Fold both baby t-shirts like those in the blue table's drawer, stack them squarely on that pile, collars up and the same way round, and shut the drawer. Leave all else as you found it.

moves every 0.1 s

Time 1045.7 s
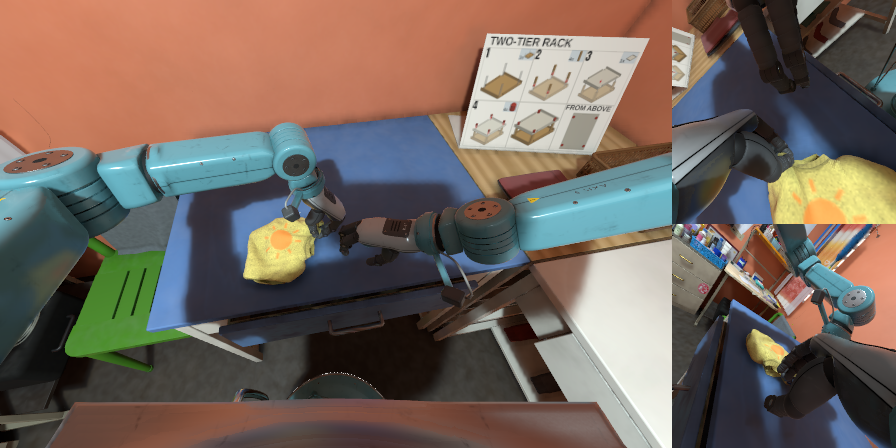C554 R511603307471595512412469536037t515521624i521573625m504572625e609530287 L489614327464593491410463477000t517453620i519444624m504446623e419554302 E500555

L503481508504500487500m501507497e483495495
L503481508503500487500t502478489i500521490m501507497
L503480509503500488500
L501481509503499489500
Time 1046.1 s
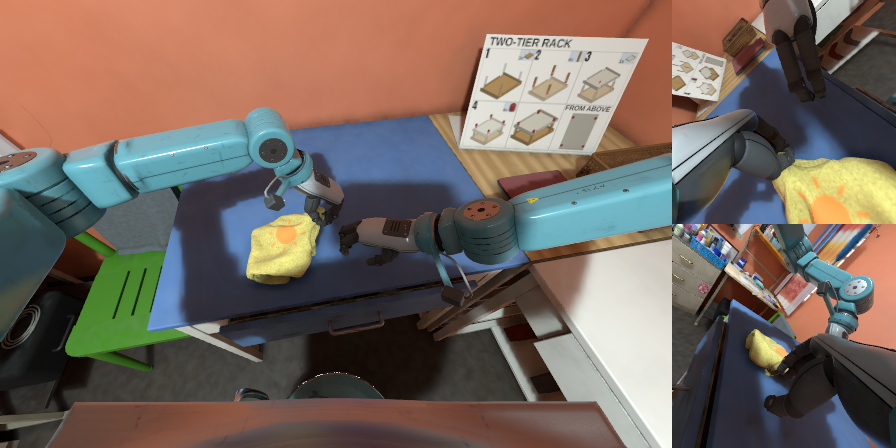C554 R511604307471595512412469536037t515521624i521573625m504572625e609530287 L491608330480598495405479476000t518452620i520444625m504446623e412552300 E500555

L499480510502499490500i499522490m500507497
L499480509502499491500t502478488
L499480510503498491500m500508497
L499480510503498491500i498523489
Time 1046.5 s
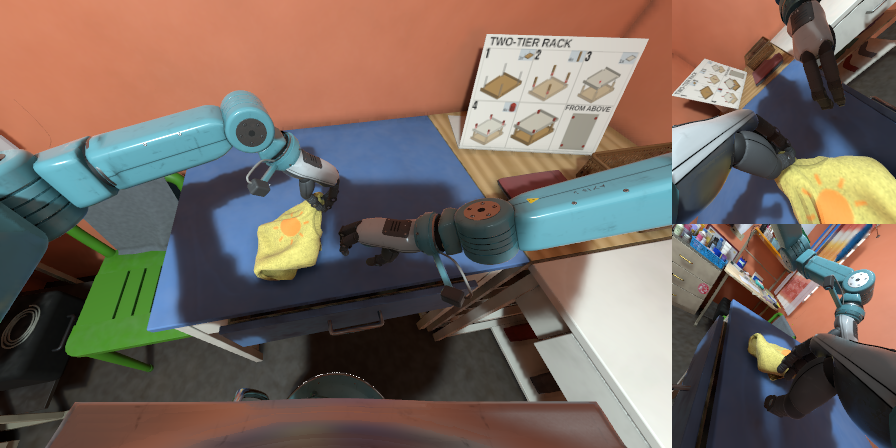C554 R511604307471595512412469536037t515521624i521573625m504572625e609530287 L491599334493600498404493474000t518452621i522444625m504448623e407552298 E500555

L499484508502499492500t501477487i497523489m501507497
L499492504
hold
hold
Li497523489
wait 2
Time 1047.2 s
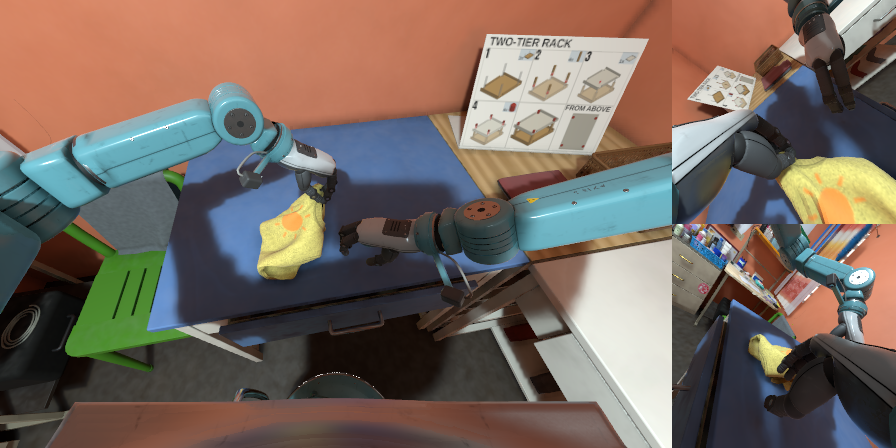C554 R511604307471595512412469536037t515521624i521573625m504572625e609530287 L491595336500600500404500473000t518452621i523444625m504449623e405552297 E500555

Lt501476487
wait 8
Lt501476486m501507496
hold
hold
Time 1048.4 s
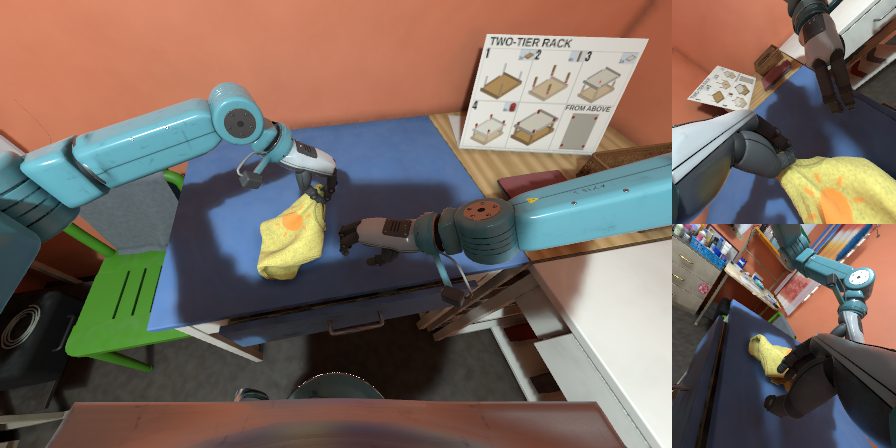C554 R511604307471595512412469536037t515521624i521573625m504572625e609530287 L491595336500600500404500473000t519452622i523444626m505449623e405552297 E500555

Lm500507496
hold
R502497500t500499500i500501500m500501500 L499495501500499499500
R508488503500502501500 L497481505501498497500
R513479505501504502500 L494467509502497495500
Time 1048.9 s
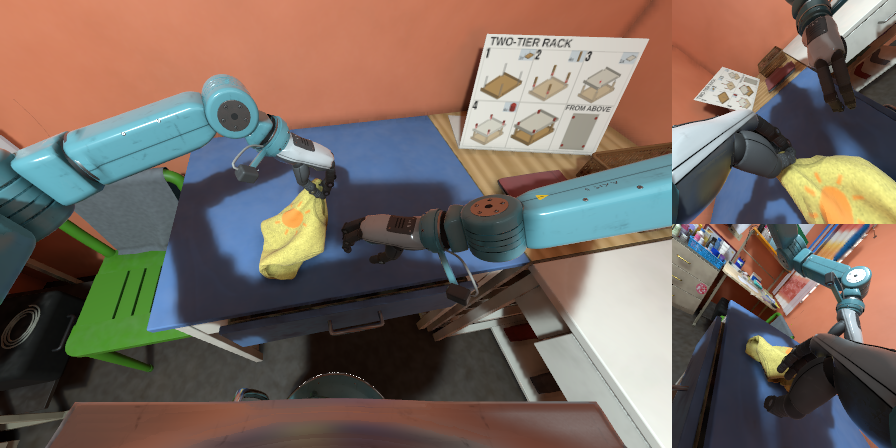C554 R513600308470595513413468537038t515520624i521573625m504573626e611528286 L490590338503600501404503471000t519452622i523444626m504449623e404551296 E500555

R515474506501505503500 L493460510502497494500
R515474506501505503500 L493459511502497494500e492483499
R515474507501505503500 L493460511502497494500
R515473508502505503500 L494460512502496494500
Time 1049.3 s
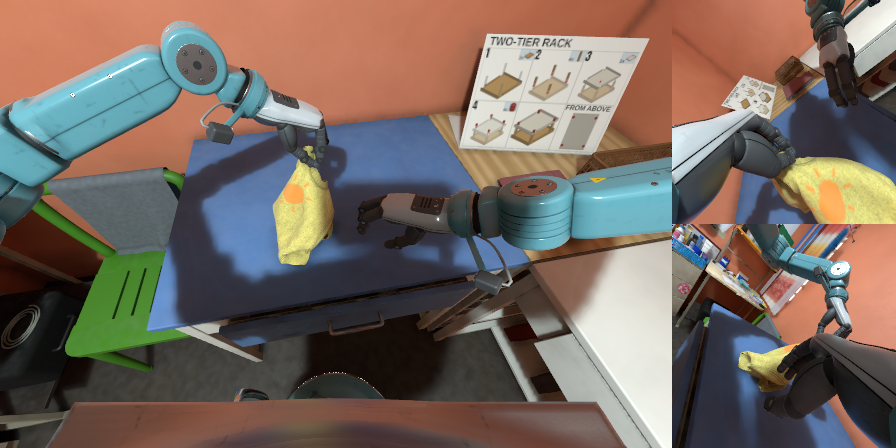C554 R519589310467593517417463543038t515520624i521574625m504573626e617522278 L488573342511599504406512467000t519452622i523444626m504449623e401544296 E500555

R515469510502504503500 L498460513502496495500
R515466513502503504500 L502460515502496495500
R514465515502503504500 L505460517502495495500
R513467514502503504500 L504463516501495496500
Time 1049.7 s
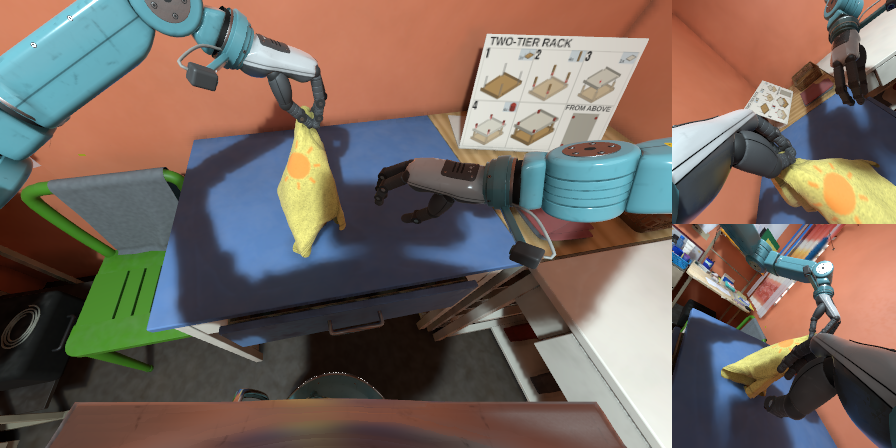C554 R525575316463591521422457545038t515520624i521574625m504573626e621514269 L489557349518598508410520461000t519452622i523444626m504449623e403539297 E500555

R510472511502503503500 L504469513501496497500
R509478509502502503500 L503475510502497497500
R508482508501502502500 L502479509502497498500e504488502
R506483507501502502500 L502481509501498498500e505488502
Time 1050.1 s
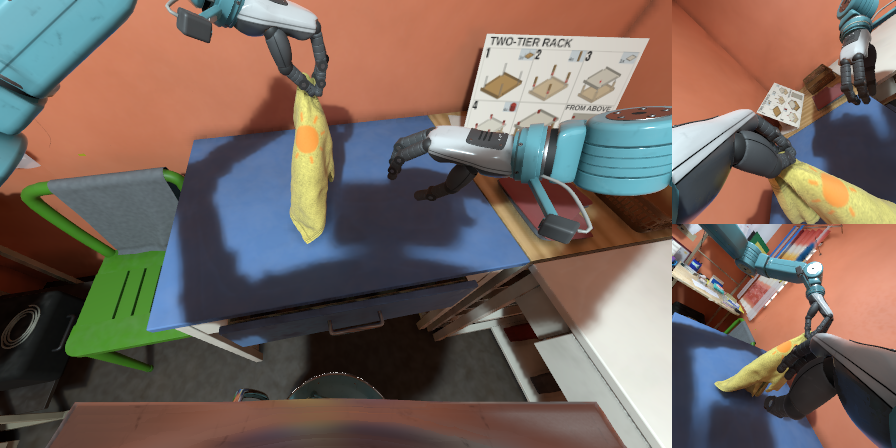C554 R529566320460589524425454547038t515520624i521574625m504573626e623508263 L490546353521597510412523458000t519452622i523444626m504449623e406534299 E500555

R504485507501501502500e501497494 L504483507501498498500
R503488507501501502500e502500496 L506485506
R503488508502501502500e500499497 L506486506501498499500
R502487508e500498496 L506486506501498499500
